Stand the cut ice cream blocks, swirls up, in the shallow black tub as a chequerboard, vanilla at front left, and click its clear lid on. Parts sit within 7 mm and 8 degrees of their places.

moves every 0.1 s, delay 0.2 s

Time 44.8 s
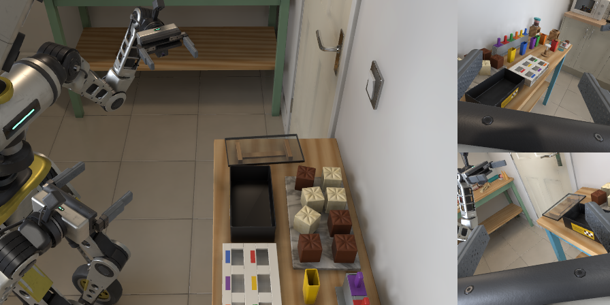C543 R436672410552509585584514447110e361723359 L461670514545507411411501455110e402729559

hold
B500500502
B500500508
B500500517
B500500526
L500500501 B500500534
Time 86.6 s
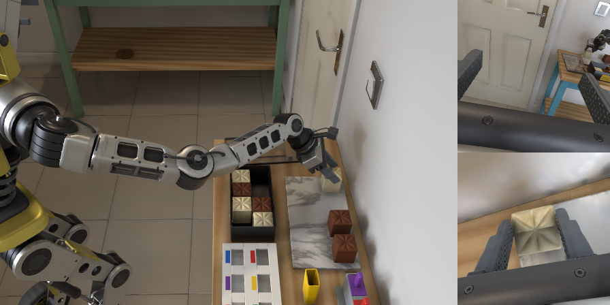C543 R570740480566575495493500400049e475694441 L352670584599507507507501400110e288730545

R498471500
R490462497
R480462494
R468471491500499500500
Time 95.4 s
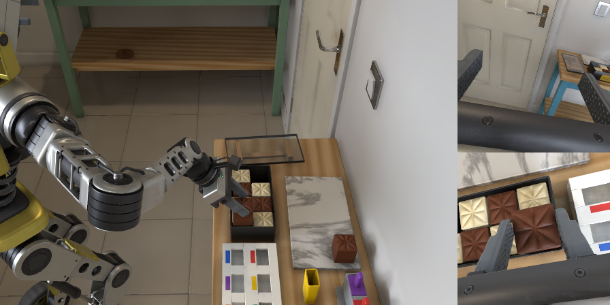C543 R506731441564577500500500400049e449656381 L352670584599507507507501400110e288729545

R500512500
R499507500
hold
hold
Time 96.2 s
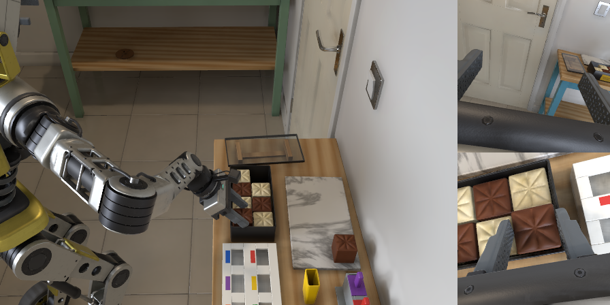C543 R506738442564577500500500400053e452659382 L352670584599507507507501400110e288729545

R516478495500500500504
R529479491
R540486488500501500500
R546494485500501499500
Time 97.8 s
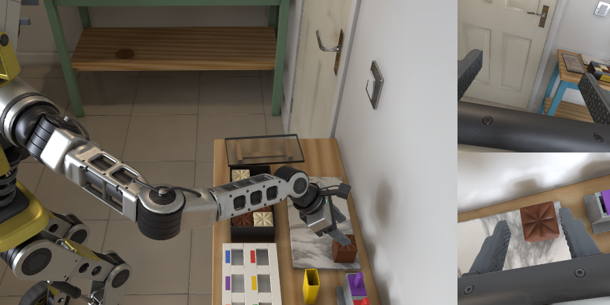C543 R565731422565576499498501400057e464677394 L352670584599507507507501400110e288729545

hold
R503510499499500499500
R506519499
R505521500500501500500
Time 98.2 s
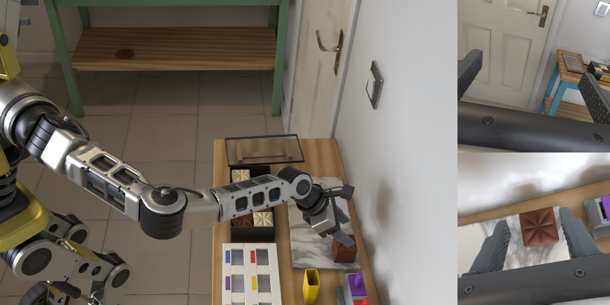C543 R566732422566575498498500400057e464678395 L352670584599507507507501400110e288729545

R503517500500501500497
R501510499
R500505500500500500497
R500501500500500500497
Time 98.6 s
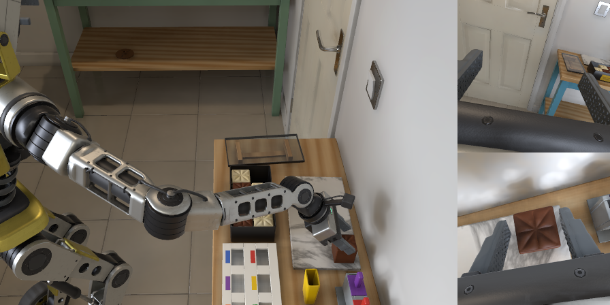C543 R568739422566575498497500400054e466682398 L352670584599507507507501400110e288729545

R500500500500500500497
R500500500500500500497
R500500500500500500497
hold
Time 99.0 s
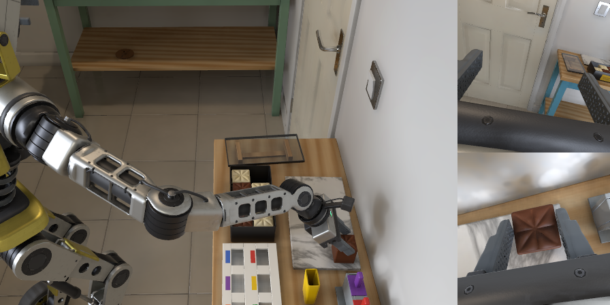C543 R568740422566575498497500400049e466682398 L352670584599507507507501400110e288729545

R500500500500500500497
R500500500500500500497
hold
R500500500500500500497
R500497500
R500484500
R498470502
R492462509
R485462517
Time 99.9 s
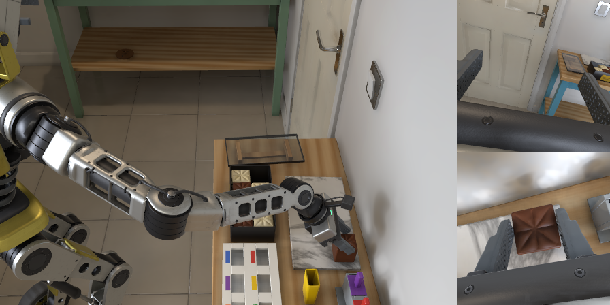C543 R568735422566575498497500400049e465680396 L352670583599507507507501400110e288729545

R478471527
R472484534500499500500
R469494537
R468499538
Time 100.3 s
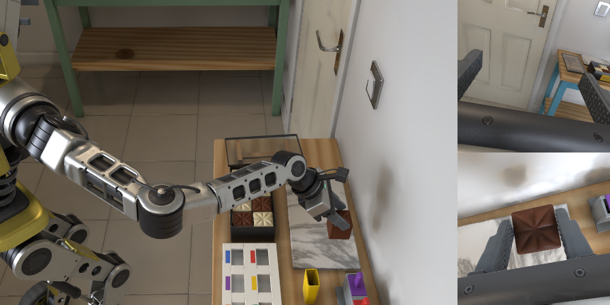C543 R560721431566575498497500400049e463674393 L352670583599507507507501400110e288729545

R468500539
R468500539501499500500
R468500539
R468501538
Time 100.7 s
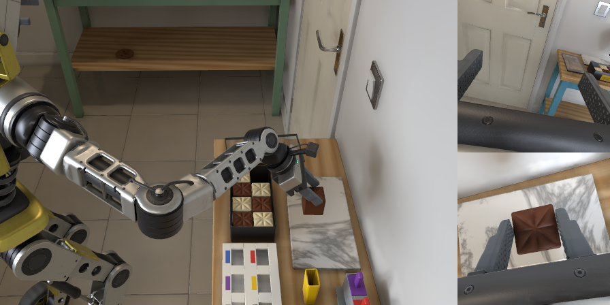C543 R546720448566575498498499400049e464676394 L352670584599507507507501400110e288729545

R468501538500499500500
R468501538e510512519
R469503538e510515521
R470505536
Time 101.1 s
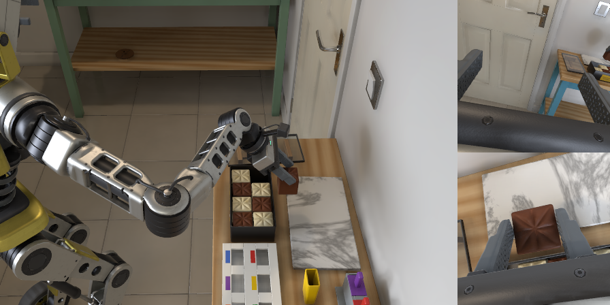C543 R532720465566575499499500400049e467681400 L352670584599507507507501400110e288729545

R476508528500499501500
R484508520
R492505510
R497502503
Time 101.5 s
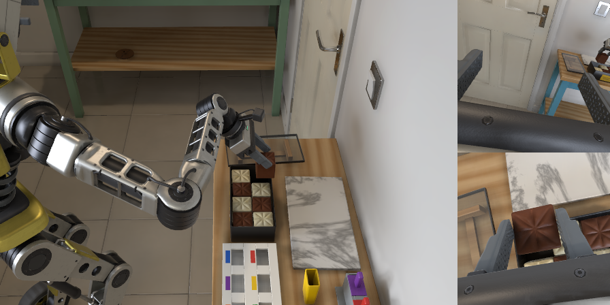C543 R520723479566575500500500400049e471688409 L352670584599507507507501400110e288730545

hold
hold
R501512500
R501524500
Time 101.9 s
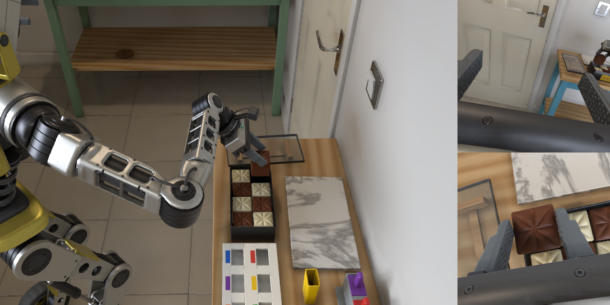C543 R519724481566575500500500400049e471688410 L352670584599507507507501400110e288730545

R501527500
R500524500
R500518501
R500512500
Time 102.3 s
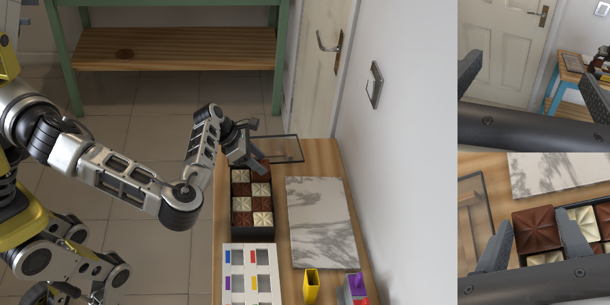C543 R519734481566575500500500400049e470691410 L352670584599507507507501400110e288730545

R500506500
hold
R500500500
hold
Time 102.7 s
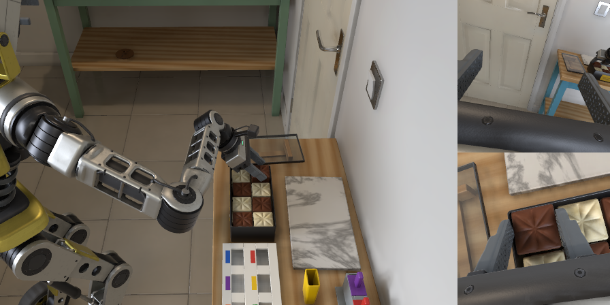C543 R519738481566575500500500400049e470692410 L352670584599507507507501400110e288730545

R500500499500500500504
hold
R499498501 L501501502500500500460
R497489505 L506503511499502499460
R493482511502501502497 L511506520497504497460
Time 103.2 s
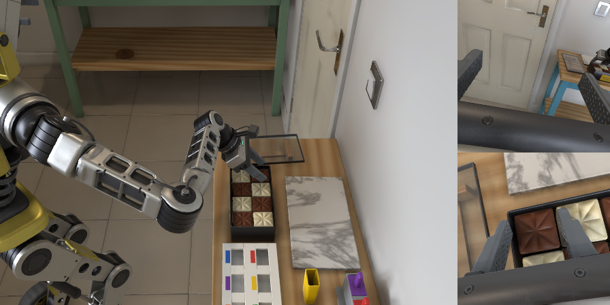C543 R519738481566575500500500400053e470692410 L352670584599507507507501400110e288730545

R485493523506503506500 L517509527496505497500
R477507535510505511497 L523511529497505498500
R472514542511506513500 L527513527497506499460
R468512544511506513497 L529513524497506499460
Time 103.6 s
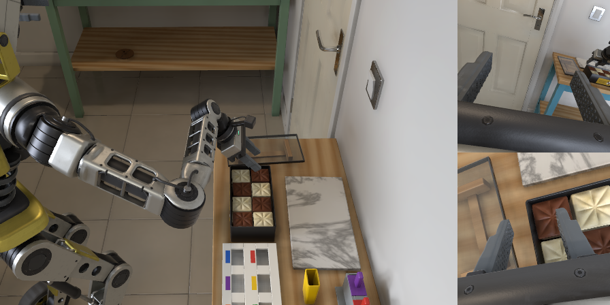C543 R512736493557582505494511401047e471695417 L361675596600504498498496400056e291728551

R465509545510505512500e500514534 L531514521498506501460
R463506544509504512497 L533514519498506502470
R461503542507504512500 L534515516499506503500
R460499541506505512497 L535516513499506504500
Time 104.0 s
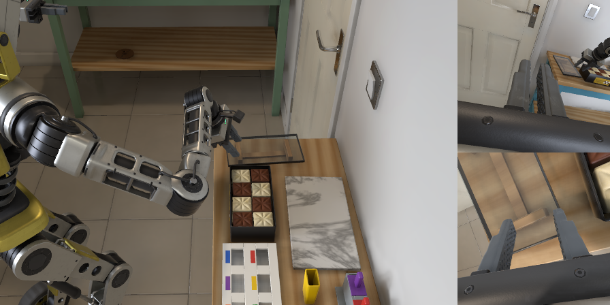C543 R498739510543589513485522404041e471702432 L373680604599504489490493401000e297725559

R459496539506505512500 L536516510500506504500
R458495538505504511497 L536517508501506505500e525494517
R457493536504503511500 L536518506501507506500
R456492534504503511497e492499534 L536519504501507507500
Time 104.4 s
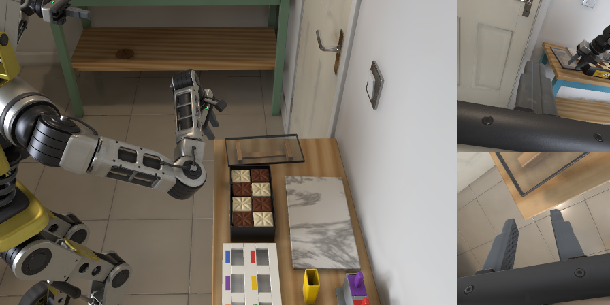C543 R480738528528594519474526407035e468707449 L389687608597511480480492402000e306721567

R455490532503504511500e493493533 L536521503502507508500
R453490530502503510497e491494534 L535522501504507509500
R452490528501503510500e491491533 L533524500504507509500
R451490526500503510497e488492532 L531526500505507510500
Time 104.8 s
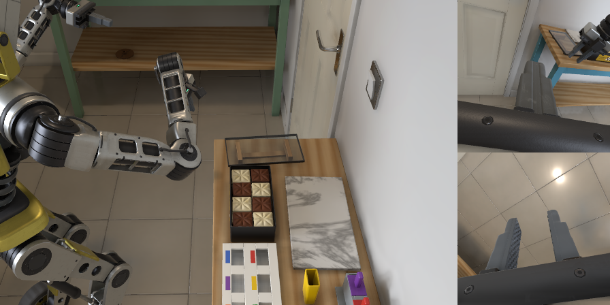C543 R460734542514597522465525410029e465706464 L405697609592523469470492405000e318717573

R450490524500503509500e483495532 L527527500506507511500
R449492522499502508497e484491530 L523527500506506511500
R448494520499502508500e483491529 L518528501506506511500
R447496517498503508497 L515528502507506511500
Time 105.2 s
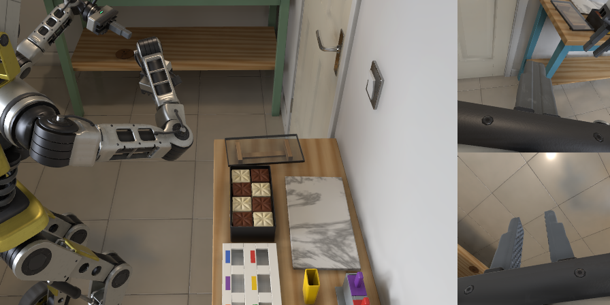C543 R438730553502598521458520412023e459702478 L417708609584540462461494408000e329711577

R446499514497503507500 L511527504507505511500
R446501512497502506497 L508526505507505511500
R445504509497502506500 L504526507508504511500
R446508506496502505497 L501525508508504511500
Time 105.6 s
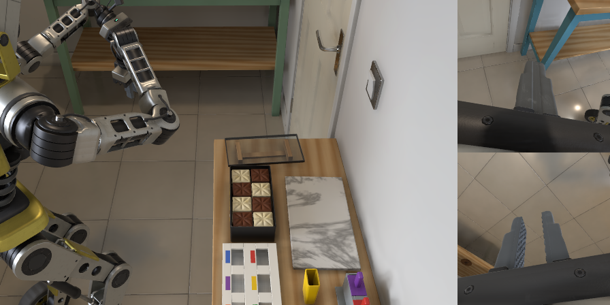C543 R412729561491598516452510413017e448701490 L423722611571559461453497412000e337706579

R447511503496502504500 L497523511508504511500
R451512500496502503497 L495520512508503511500
R462510498496502502500 L495515509506502508500
R476506499498501502497 L496509506504501505500
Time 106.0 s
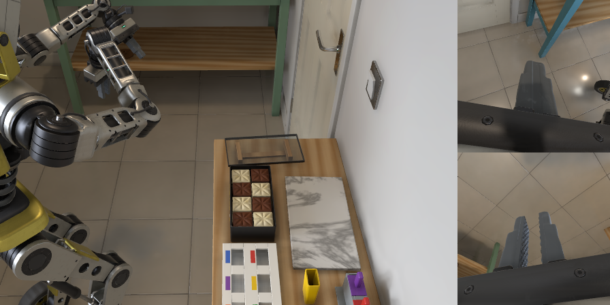C543 R392733562487598511449503414011e435703498 L421731615559572465449499414000e343700580

R488503499499500501500 L498505504502501503500
R497501499500500500497
R500500500e503497500
hold
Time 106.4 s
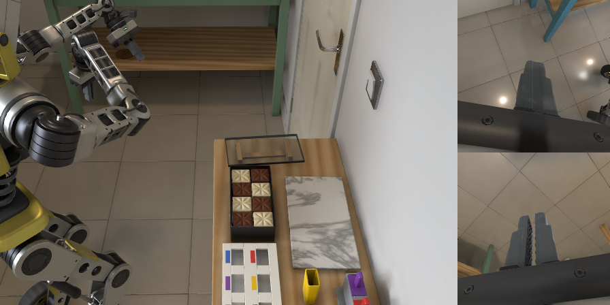C543 R385735562486599509448500415000e430704500 L420734617555577466448500415000e344698581

hold
hold
B502500495
B505500486
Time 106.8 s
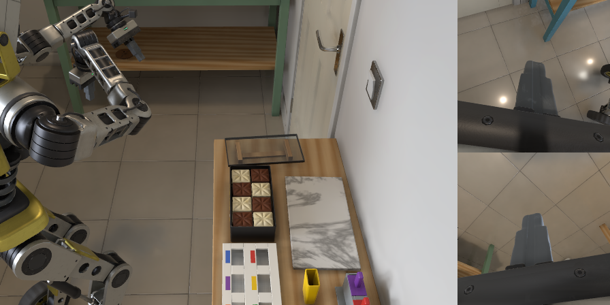C543 R385735562486599509448501415000e431703500 L421734617555577466448500415000e344698581

B508500475
L501500499 B511500466
R501500500 L501500499 B515499457
B518499449
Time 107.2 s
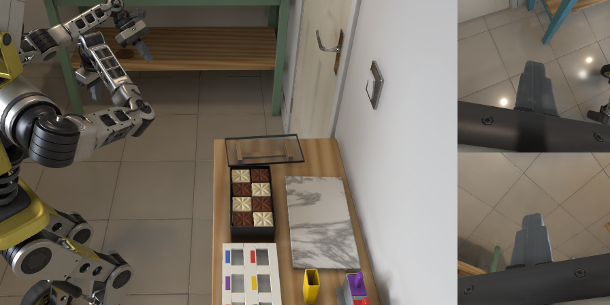C543 R394735562486599510442501418000e435703497 L433733614552577463442500418000e354699583

B520499441
L501500500 B521499435
R501500499 B523498430
L501500499 B525498426
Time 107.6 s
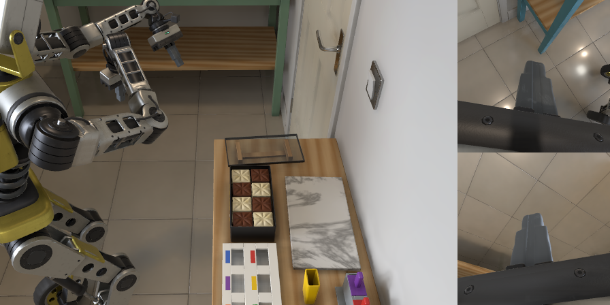C543 R416735559488599513429501430000e446703488 L464734604545576454429500430000e381698587

B526498422
B526498421
B526498421
B526498422
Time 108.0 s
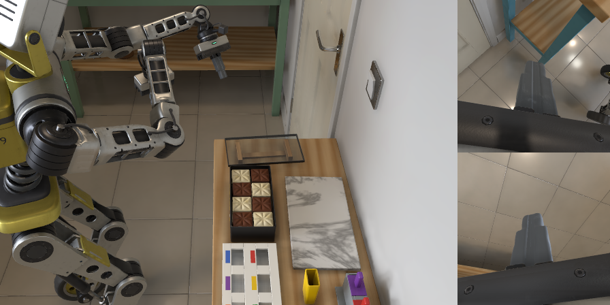C543 R445735549492599515414500448000e457703472 L502734582533577445414500449000e417698585

B526498424
B524499428
B522499433
B520499440
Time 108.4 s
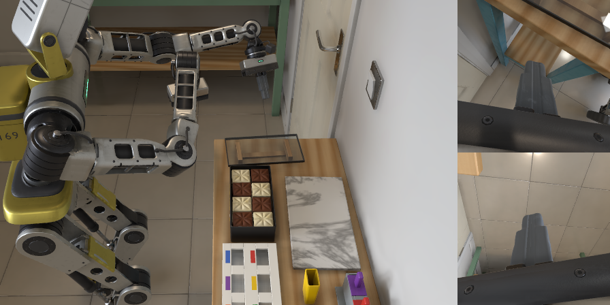C543 R471735533495598517405500470000e464703456 L533734551519577439405500470000e452698574

B518499447
B516499454
R499500501 L499499501 B513499462
B509500472
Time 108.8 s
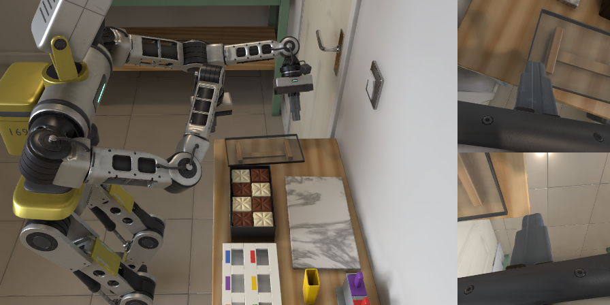C543 R487735517498598517401500487000e467703443 L552734523508577436401500488000e475698562

B505500482
L500500502 B502500492
R500500501 L500500502
R500500501
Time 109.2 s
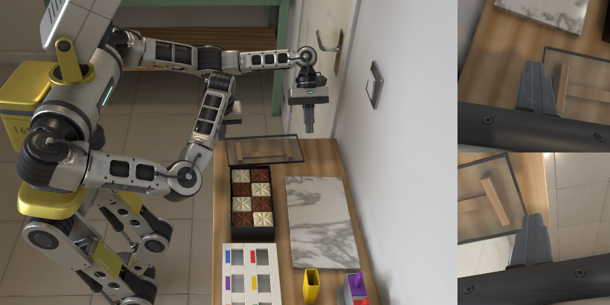C543 R491735512499598517400500492000e467703438 L556734516505577436400500492000e482699557

hold
hold
R499511500 L499511500
R499522500500499500500 L497523500500499500500
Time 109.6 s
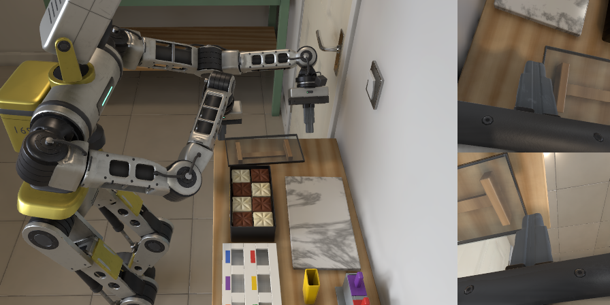C543 R490735513499599517400501492000e467703439 L556733516505577436400500492000e482698557

R500528500 L498529500
R500528500 L499529500
R500523500 L500524499
R500516500 L500517500
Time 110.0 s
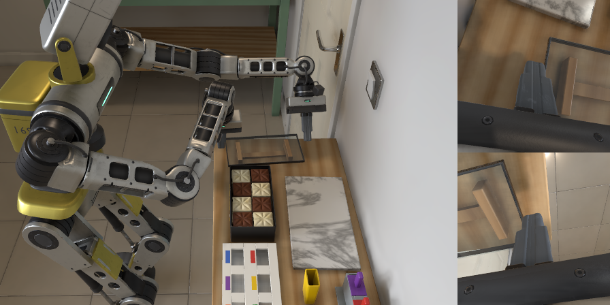C543 R490746513499599517400500491000e465708438 L555745516505577436400500491000e480702556

R503508500 L497508500
R506503500 L494503500
R505500501 L495500500
R504499501 L496500500
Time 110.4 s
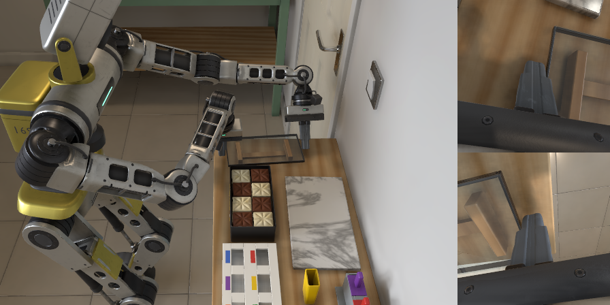C543 R492751513499599517400500491000e464709438 L554749516505577436400500492000e479705556

hold
hold
R503486499 L498487499
R502471498 L497472498
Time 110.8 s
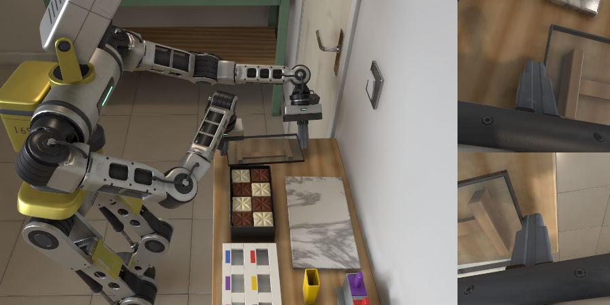C543 R492751513498599517400500491000e464709438 L554749516506577436400501491000e478706557

R501457493 L496459492
R500453486500499500500e512480489 L495454488500500501500
R501462476500493500500e513479478 L494463491500493501500
R502476469500487499500e510485471 L493477498500486501500
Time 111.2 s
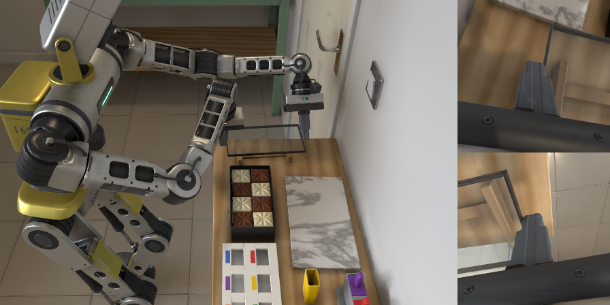C543 R491734510498598517400499490000e468702436 L553733514507577436400501490000e479702560

R504486465500483499500e508486465 L490486501499483501500e484515516
R505490462500481499500e508481462 L489490501499482501500
R506492461500481499500e505481461 L487494499499482502500
R507494461500481499500e502481462 L485496497499481502500
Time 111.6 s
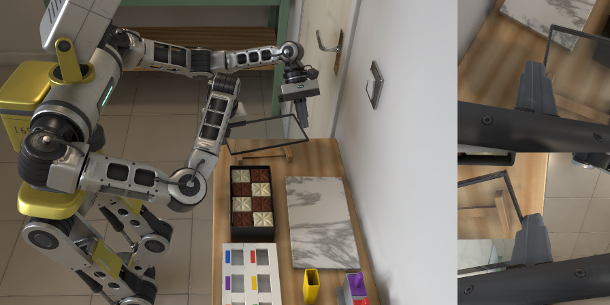C543 R492727493493599516407500463000e472695422 L550725514525577441407501463000e473707567

R508497460500480499500e499483463 L484498494499481501500
R509498459500480499500e496489466 L482500491500482501500
R510499460501481500500 L481500490500482501500
R510499461501481499500 L480500489499482502500
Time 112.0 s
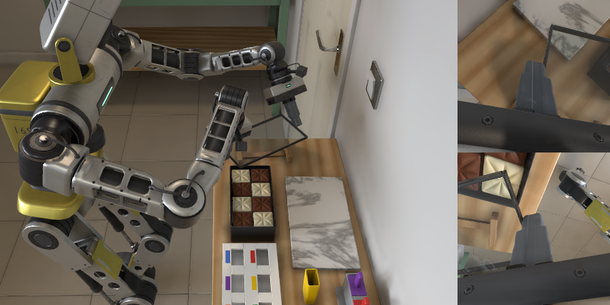C543 R494726478489599513420499440000e471689406 L544724513539576449420501440000e465712573

R511499462500481499500e494486474 L479500488499481502500
R512499463500481499500e495484478 L478501487499481501500
R513499465500480499500 L477501486499482501500
R514500466500480499500 L476501484500482501500
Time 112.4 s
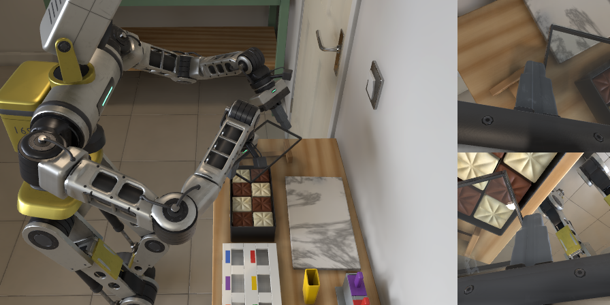C543 R498725461486598510440499420000e468685395 L536724509552576462441501419000e461717573

R515500468501481500500 L476501484500481501500
R515500471501481500500e496490489 L476500483499481501500
R515499475501480499500e498485492 L475500484499481501500e507505482
R516499477501480499500e499488496 L475500484499481500500e512497486
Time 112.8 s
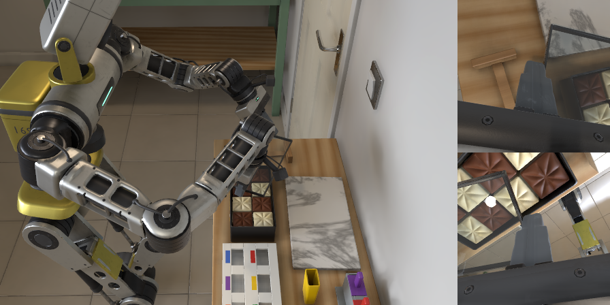C543 R503726446483598505466499406000e466682389 L526725503561577479467501406000e461721567

R517500481501480499500 L476499484499481500500e516493485
R517501483500482499500 L477500484499482501500e518492481
R510502482500487500500 L482501480499488501500e518493479
R503502481501493500500 L488502477499494500500e515494480
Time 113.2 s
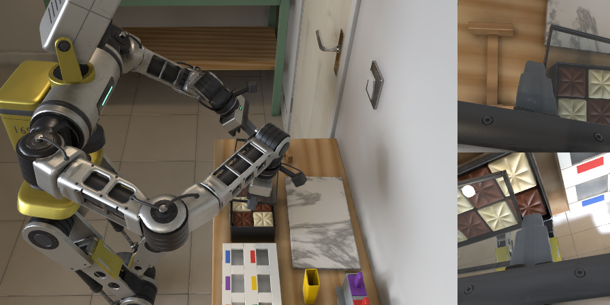C543 R510726436483598500494499400000e466678389 L516725498564576497495501400000e467719560

R500501487 L494502484e508496487
L498500493e503498495
R499500502500499500500 Le501499498
hold
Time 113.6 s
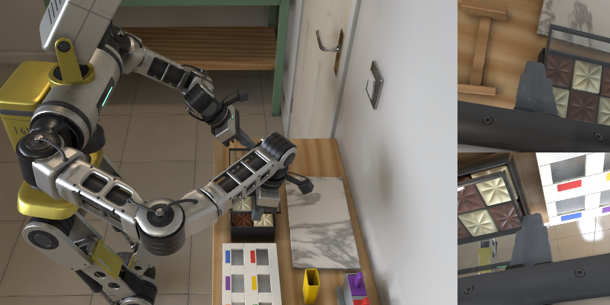C543 R511726430483598500500500400000e464678386 L513725492565576501501500400000e471717555

hold
R500509503500500502500 L500512499499500502500e499498507
R501518505499500504500 L501524501498500504500e497496514
R501521505498500504500 L502526501497501504500e497495516
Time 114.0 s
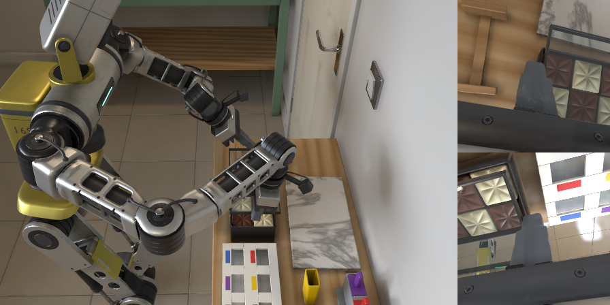C543 R511728431481598499500499400000e465679387 L513727492564577500501500400000e471717556

R500519504498500503500 L501522500497501504500e498495514
R499516503 L500518499e500495509
R499513502 L500513498e501496505
R497508499 L497507495e502497501
